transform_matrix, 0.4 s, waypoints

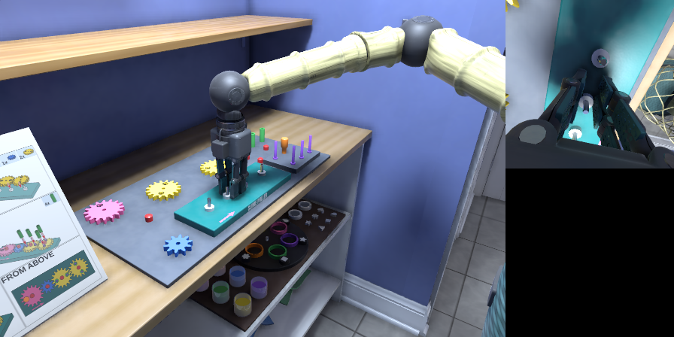R 744 -91 51, 0 0 -100, -100 -7 0, 21. Base. Camera 215 474 491, 57 -69 -45, -77 -64 0
matrix: 0.075 -0.997 -0.004 0.744 -0.997 -0.075 -0.001 -0.091 0.001 0.004 -1.000 0.051; gripper: 0.021
base: 0.000 0.000 0.000

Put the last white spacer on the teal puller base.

matrix: 0.075 -0.997 0.000 0.745 -0.997 -0.075 -0.002 -0.091 0.002 0.000 -1.000 0.055; gripper: 0.072
